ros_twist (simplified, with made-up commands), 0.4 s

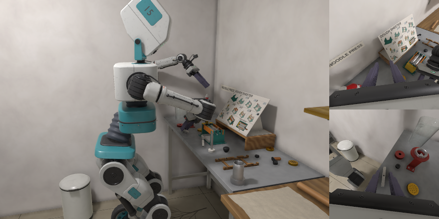R 353 192 34, -30 59 -74, 89 46 0, 33. L 533 313 293, 60 -37 -71, -52 -85 0, 40. Base. Camera 0 -1262 536, 15 96 -24, 99 -15 -1

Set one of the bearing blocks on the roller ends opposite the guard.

right_twist: {linear: {x: -0.004, y: 0.005, z: -0.007}, angular: {x: 0.00, y: 0.00, z: 0.00}}
right_gripper: {position: 0.000}
left_twist: {linear: {x: 0.000, y: 0.000, z: 0.000}, angular: {x: 0.00, y: 0.00, z: 0.00}}
left_gripper: {position: 0.040}
cmd_vel: {linear: {x: 0.000, y: 0.000}, angular: {z: 0.000}}
